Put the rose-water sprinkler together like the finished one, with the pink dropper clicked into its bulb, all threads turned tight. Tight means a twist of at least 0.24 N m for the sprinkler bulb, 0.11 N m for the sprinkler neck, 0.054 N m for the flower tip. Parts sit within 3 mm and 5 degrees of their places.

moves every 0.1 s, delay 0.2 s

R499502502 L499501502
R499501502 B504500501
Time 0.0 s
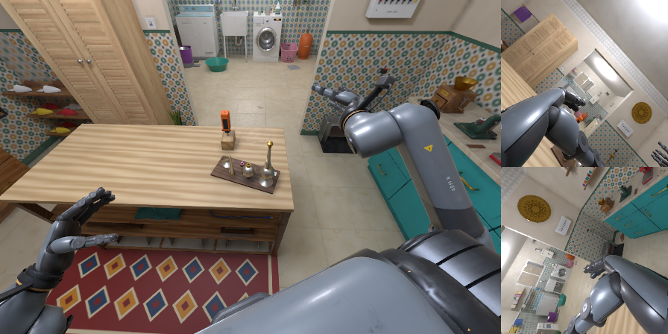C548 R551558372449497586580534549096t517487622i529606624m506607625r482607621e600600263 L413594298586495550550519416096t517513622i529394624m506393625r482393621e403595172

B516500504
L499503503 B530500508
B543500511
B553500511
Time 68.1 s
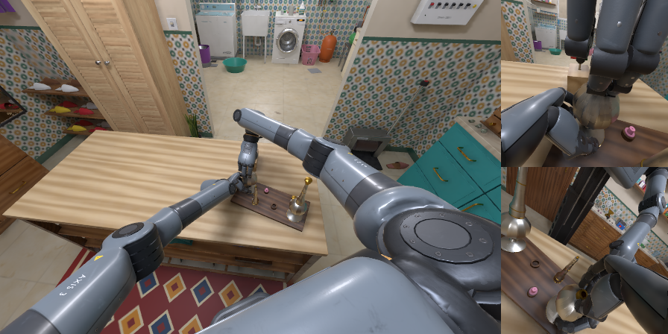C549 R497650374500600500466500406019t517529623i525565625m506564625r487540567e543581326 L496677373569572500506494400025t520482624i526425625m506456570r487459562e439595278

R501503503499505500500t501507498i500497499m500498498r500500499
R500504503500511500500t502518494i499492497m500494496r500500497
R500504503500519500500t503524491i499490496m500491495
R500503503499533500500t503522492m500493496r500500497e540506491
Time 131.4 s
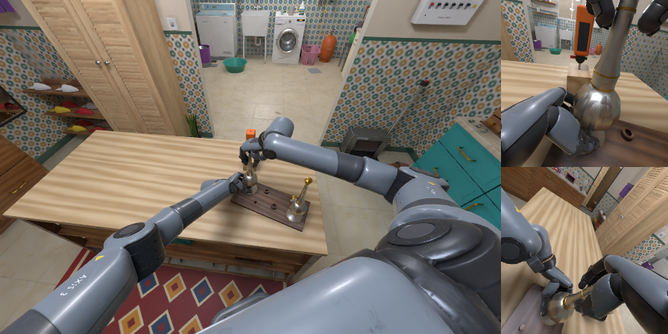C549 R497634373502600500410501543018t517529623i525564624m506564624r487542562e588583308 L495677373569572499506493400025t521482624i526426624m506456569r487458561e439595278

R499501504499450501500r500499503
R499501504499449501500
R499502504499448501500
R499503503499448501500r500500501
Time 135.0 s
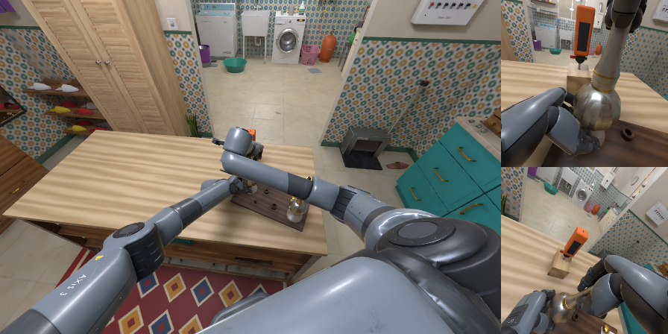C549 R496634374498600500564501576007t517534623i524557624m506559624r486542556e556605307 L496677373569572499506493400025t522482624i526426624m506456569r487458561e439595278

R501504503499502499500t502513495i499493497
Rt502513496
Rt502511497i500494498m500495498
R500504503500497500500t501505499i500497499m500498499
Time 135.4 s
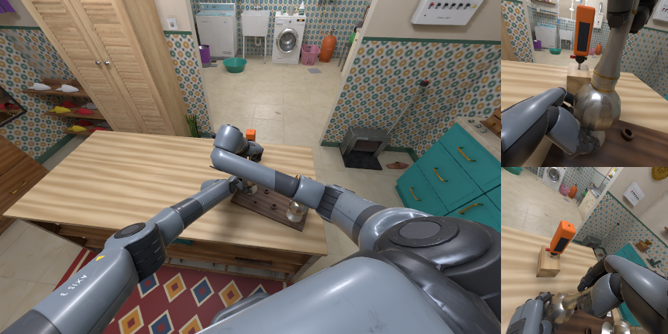C549 R496634374500600500572500569007t517534623i524557624m506559624r486542556e552605308 L496677373569572499506493400025t522482624i526426624m506456569r487458561e440595278

R501504503500492500500t500499500i500500501m500501500
R501504503499477500500i500501500
R500504503499459501500t500498500i500501500m500502500
R501504503500450501500t500498500i500502499m500503500e552486495
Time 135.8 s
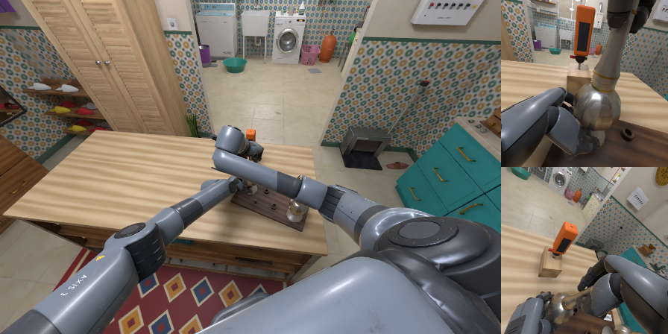C549 R496634374500600500560500580011t517532623i525559625m506560624r486542556e558605308 L496677373569572499506493400025t522482624i526426624m506456569r487458561e440595278

R501503503500449501500t500497500i500503500m500503500e551480495
R501503503500448501500i500503500
R500502502500448501500
R500502502500448501500i500503500m500501500r500499504
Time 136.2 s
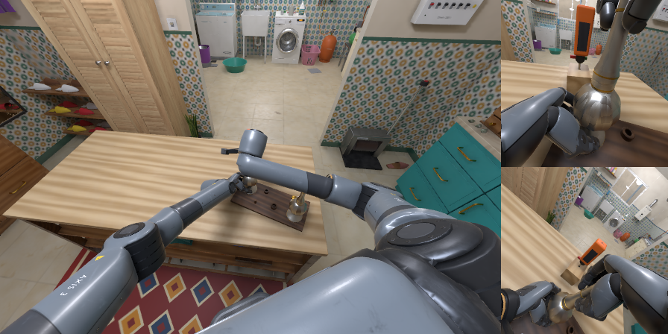C549 R497635373501600499478501597017t517529623i525562625m506563624r486542556e578597305 L495677373569572499506493400025t522482624i526426624m506456569r487458561e439595278

R501502504500448501500m500501500r500498506
R501502504500450502500m500501500r500498506
R500502504500452502500r500499506
R500502505500453501500m500501500
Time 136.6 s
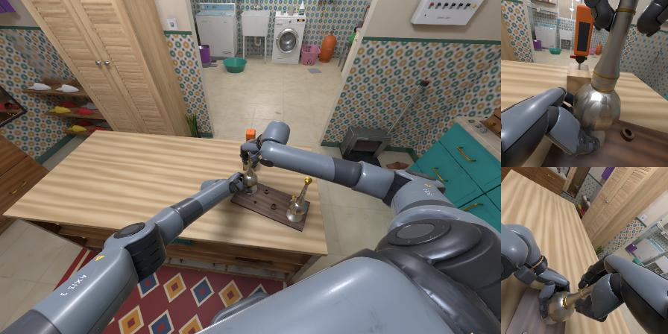C549 R497635372501600500416501554019t517529623i525565625m506564624r487540562e588584307 L495677373569572499506493400025t522482624i526426624m506456569r487458561e440595278

R500501505500453501500r500500503
R500501504499452501500
R499502504499450501500r500500501
R498502504499448501500
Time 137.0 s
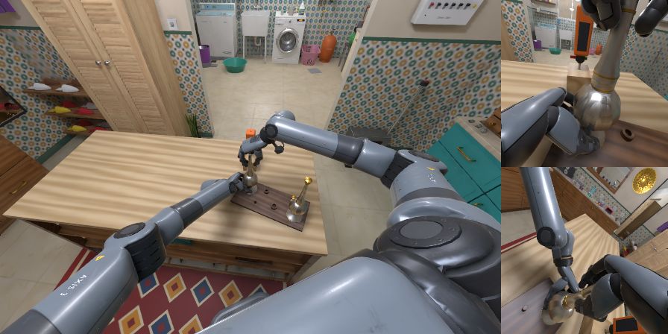C549 R498635373502600501400502495019t517529623i525565625m506565624r487540566e583579315 L495677373569572499506493400025t522482624i526426624m506456569r487458561e440595278

R498502504499447501500
R499502504500448500500
R499503504500448500500
R499503504500458500500
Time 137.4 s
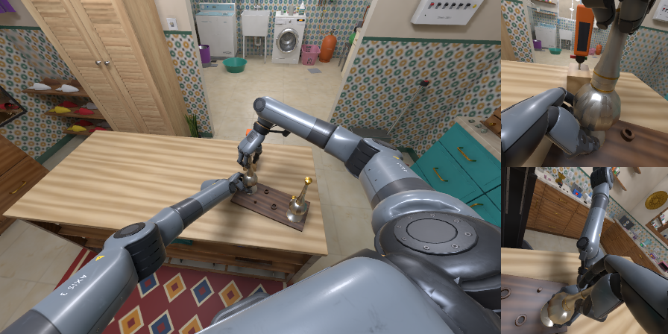C549 R498634373500600501433501426019t517529623i525565625m506565624r487540566e563578324 L496677373569572499506493400025t522482624i526426624m506456569r487458561e440595278

R499502504499478500500
hold
R500503504500499499500
hold
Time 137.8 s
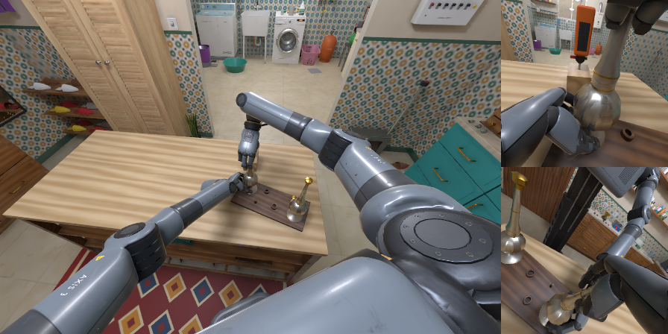C549 R498634373500600500466500406019t517529623i525565625m506565624r487540566e552576328 L496677373569572499506493400025t522482624i526426624m506456569r487458561e440595278

hold
hold
R500503503499501500500t500501500i500498500m500498500
R500503503499503500500t500503500i500495500m500496500
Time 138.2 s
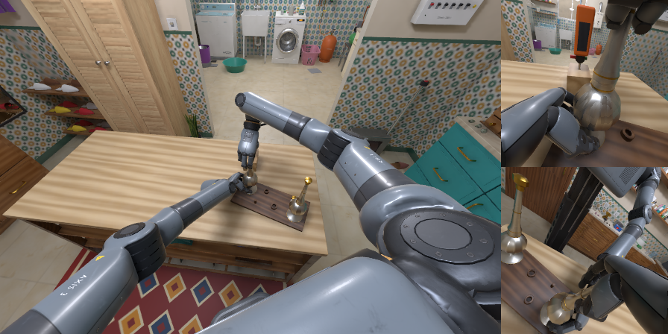C549 R498634374500600501466501406019t517529623i525565625m506565624r487540566e551576328 L496677373569572499506493400025t522482624i526426624m506456569r487458561e440595278

R500504503500504500500m500496500
R500504503500505500500t500503500i499495500m500496500
R500503504500510500500t500498500i500496500m500496500
R500503503499518500500t500499500i500499500m500501500e519500497
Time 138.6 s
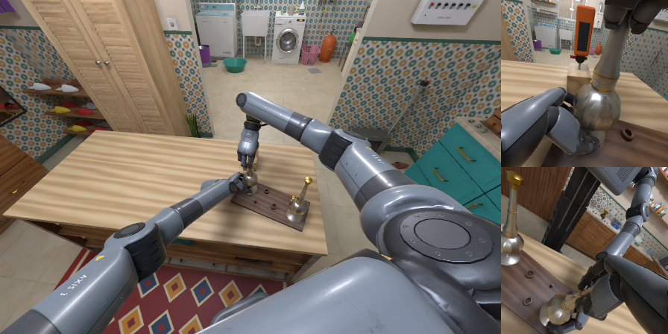C549 R497634373501600501461501408013t517531623i525560625m506561624r487540566e553576327 L496677373569572499506493400025t522482624i526426624m506456569r487458561e440595278

R500504503499532500500t501511497i500494498m500496498r500500499
R501503503500543500500t502520494i499491496m500493496r500500497
R501503503500548500500t503526490i499487495m500489495
R500503503499549501500t504528488i499485493m500488494r500500497
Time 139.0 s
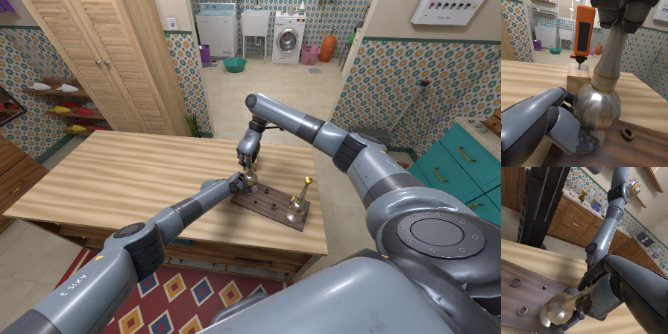C549 R498634373502600501424502435008t516533623i524558624m506558623r487540565e566578323 L496677373569572499506493400025t522482624i526426624m506456569r487458561e440595278

R500503503499550501500t505530486i499484493m500486493r500500497e543497478
R500503503500550500500t506532485i499483492m500485492r500500497
R500503503500548500500t506530485r500500497e529502479
R499503503500547500500t506528487i499485494m500486493r500500497e516523475
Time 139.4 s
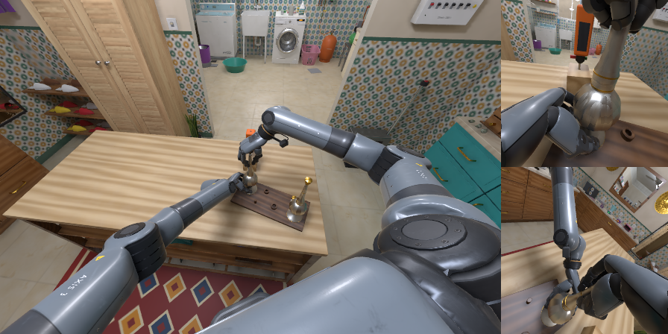C549 R497635373501600500400501505007t515535622i524557624m506559624r487540561e584578314 L496677373569572499506493400025t521482624i526426624m506456569r487458561e440595278

R499503504500548500500t506526488i499486494e505533476
R500503504500549500500t506525489m500487493r500501498e496532481
R500504504500550499500t505524490i499487494m500488494
R499504504500549499500t505523490r500501499
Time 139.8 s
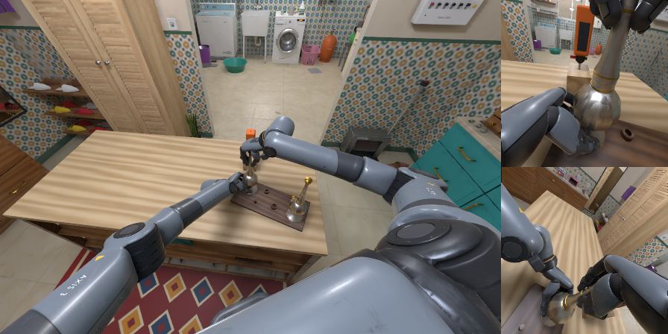C549 R497634373500600499428501570007t516535622i524557624m506559624r487540558e587590304 L496677373569572499506493400025t522482624i526426624m506456569r487458561e439595278

R499503504500541499500t505522491i499487495r500501499
R500503504500531499500r500501499
R500503504499526499500
R500503504499525499500t505521492i499488495m500489495r500501499
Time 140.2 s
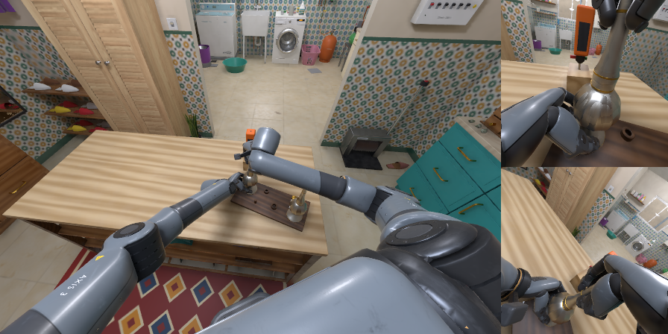C549 R496634373499600500482500598007t516535622i524558624m506559624r487542557e578600302 L496677373569572499506493400025t521482624i526426624m506456569r487458561e439595278

R500504504499525499500t504516494i499491496m500492496
R500504504499525499500t506518493i499491496m500490495
R500504503500525499500t507521492i499490496m500489495
R501503503500524499500t508525490i499489496m500487494e478504505
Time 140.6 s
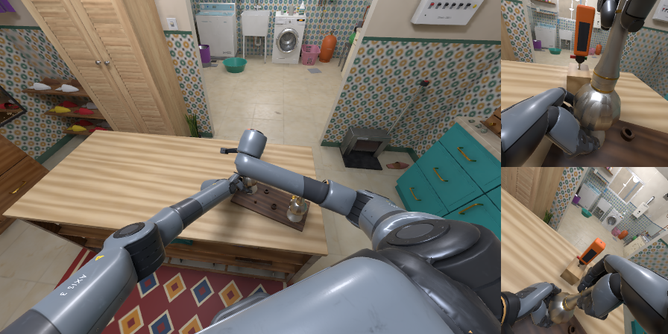C549 R496634373499600500525500597007t514534622i524556624m506559624r486543556e568605303 L496677373569572499506493400025t521482624i526426624m506456569r487458561e439595278

R501503503499518499500t509527488i499488495m500486493
R500503503499512500500
R501504503499509500500t510526489
R501504503499509500500
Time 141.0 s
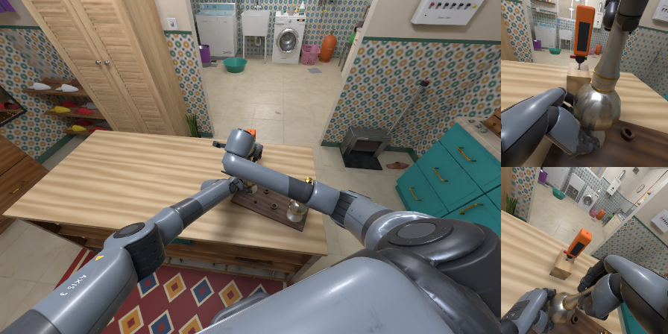C549 R496634373499600500546500589007t513535622i524556624m506559624r486543556e561606304 L496677373569572499506493400025t521482624i526426624m506456569r487458561e440595278

R501504503499509500500
R500503503499508500500
R501504503499508499500t508525490i499490496
R501504503499509500500
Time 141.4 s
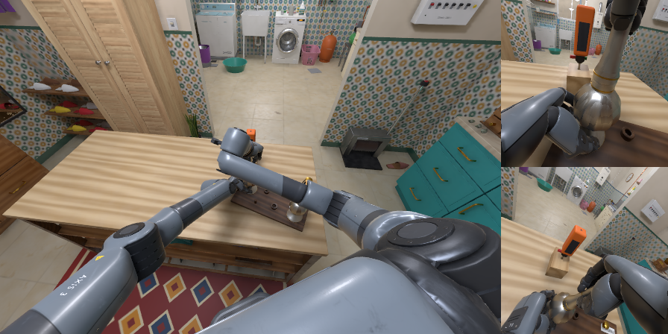C549 R496634373499600500557500582006t516535622i524555623m506560624r486543556e557607305 L496677373569572499506493400025t521482624i526426624m506456569r487458561e440595278

R501504503499509500500
R501504503499508500500
R501504502499508500500t503521491i499492497
R501504502499508500500t501519491i499493497
